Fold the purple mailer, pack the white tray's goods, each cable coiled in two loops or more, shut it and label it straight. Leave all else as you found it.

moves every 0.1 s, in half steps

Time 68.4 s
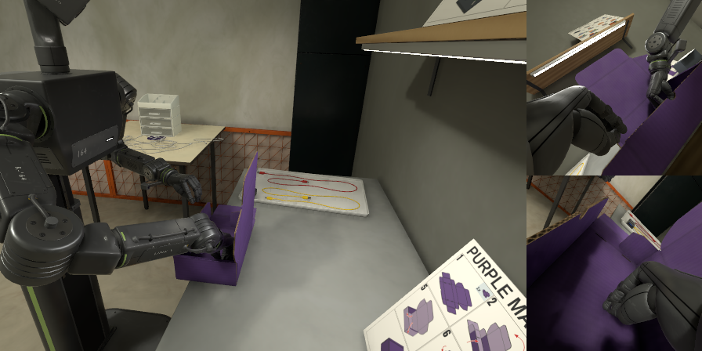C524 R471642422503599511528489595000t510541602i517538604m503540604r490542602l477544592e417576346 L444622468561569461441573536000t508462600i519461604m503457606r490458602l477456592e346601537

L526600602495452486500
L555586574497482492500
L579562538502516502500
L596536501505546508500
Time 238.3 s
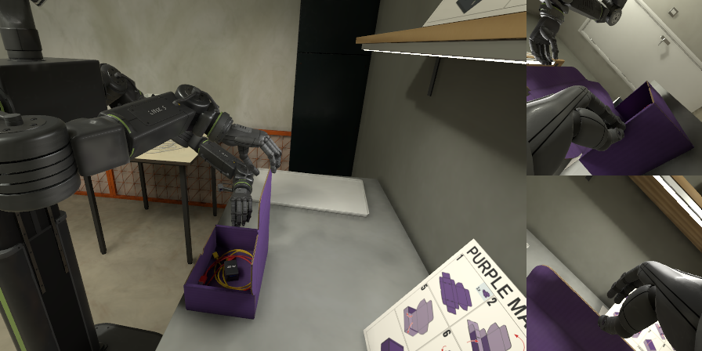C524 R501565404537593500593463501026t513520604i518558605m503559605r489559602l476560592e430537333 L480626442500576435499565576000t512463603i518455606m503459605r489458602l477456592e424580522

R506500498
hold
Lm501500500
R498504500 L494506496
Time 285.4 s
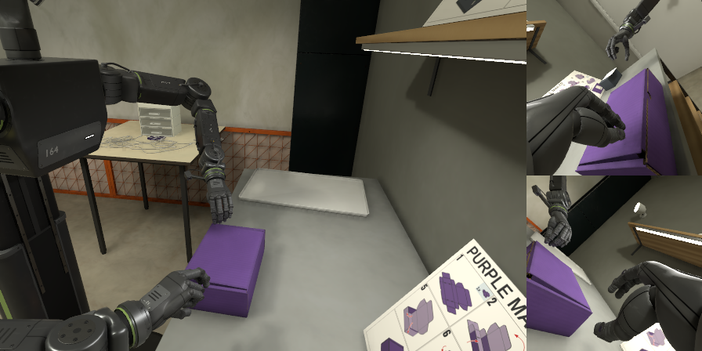C524 R470612355549571550544430556040t513513605i520565606m505565605r492534556l482533550e369585316 L467620435511593464473537589000t512464605i518456606m503456605r489457602l477443592e436547530

R530520422505562486500t500503500i500499500m500499500 L492554505t501494498i499504499m500500499l500514500
R530520422505562486500t501513498i499494499m500494499r500500498l500500498 L496538502
R530520422505564486500t500501500i500497500m500497500r499500500l501500500e471542544 Lt501495498i499506498
R532520422505564486500t500501500i500498500m500499500e478546550 L498520500t503487494i499515494m501506498
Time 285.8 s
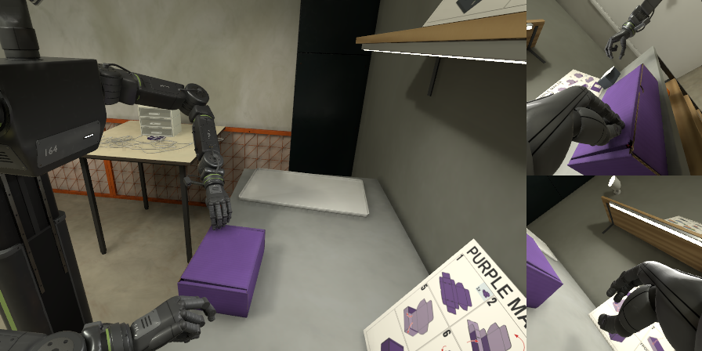C524 R476614342568565533554425537026t513520604i520559605m505559605r491534555l482533550e363591322 L466624435511592463473538588000t512457602i518453607m503454605r489458602l476456592e434552530

R534520422505564486500t500511497i500493498m500494498r500500499l500500499e487550559 Lt505477486i498521490m501509496
R536520422505564486500t500502500i500498500m500499500r501500500l499500500 Lt505475484i497522489m501510495
R536520424505564486500t500508498i500496499m500495499r500500499l500500499 Lm501509496
R536520426505562486500t499494501i500503501m500502501r500500501l500500501
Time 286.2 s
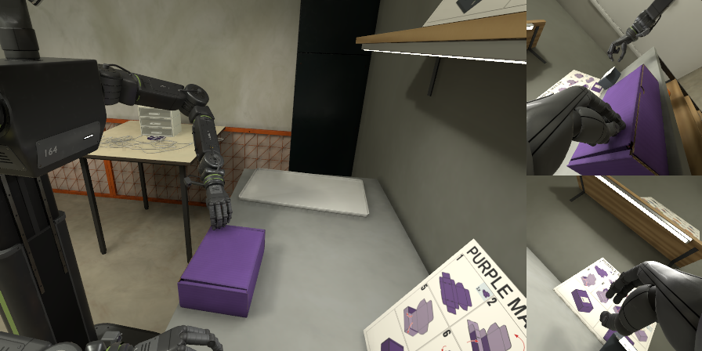C524 R482617329580559509557420516017t513526603i520555605m505556604r492534555l482533549e362599332 L467624435511592463473539588000t512454601i519454606m504455605r489458602l477456592e434553530

R536520426507562486500 Lt505478485
R536520426507564488500 Lm500509496
R538518427507564488500
R538520427505564488500
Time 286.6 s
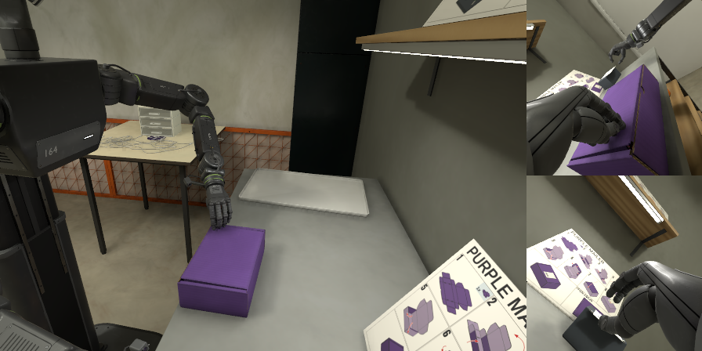C524 R488620315583553483553415494025t512520604i520558605m505559605r492534556l482533550e370607349 L467624435511592463473539588000t512454601i519454606m504455605r489458602l477456592e434553530

R537520431505562488500 Lt504479487i497520491
R530518452505548490500 Lt502487492i498515494m500506498
Lt501496497i499510497m500503499
R510506495502514498500 Lt500504501i498505499m500501501
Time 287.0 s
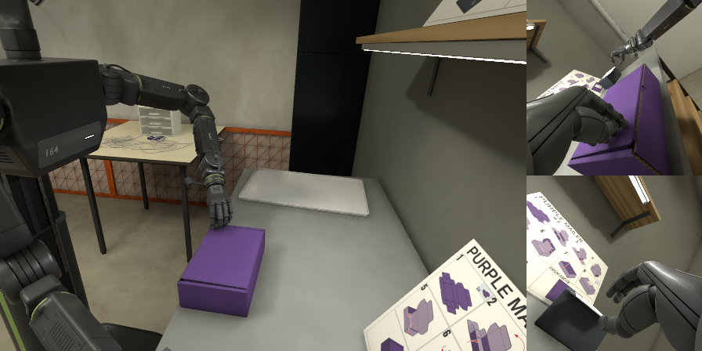C524 R492622307579550465546413480026t512520604i520558605m505559605r492534556l482533550e386608366 L467624435511592463473539588000t513452599i522456606m503456604r489458602l477456592e434553530

R502500500 Lt498509503i495502499m500500501
Li497503499
hold
Li499503499
hold
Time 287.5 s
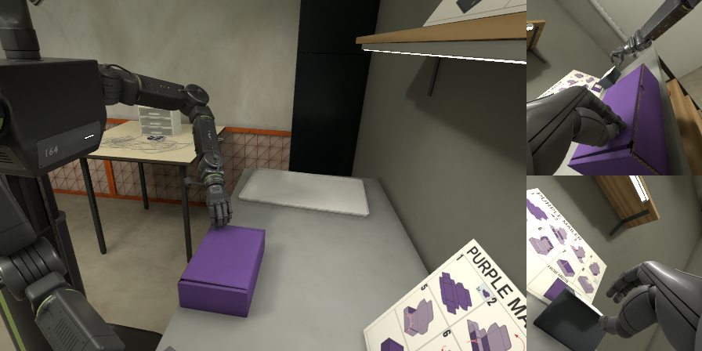C524 R492622307579550463545413479026t512520604i520558605m505559605r492534556l482533550e387607368 L467624435512592463473539588000t512454600i520456606m503455604r489458602l477456592e434553530

R502498502 Lt499506501i500503499
R504500502 Li500502499
hold
Lt498506502m500501501
Li500501500
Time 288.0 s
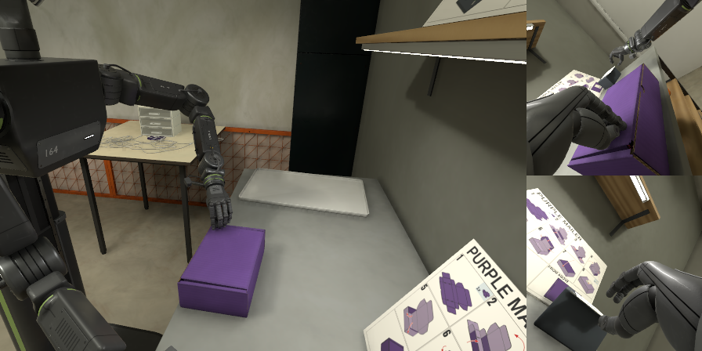C524 R492623307579550463545413479026t512520604i520558605m505559605r492534556l482533550e388607368 L467624435512592463473539588000t512456599i520456606m503456604r489458602l477456592e434553530

hold
Lt498506501
R500498500
R510504495
R533520482e546480479 Li501501500
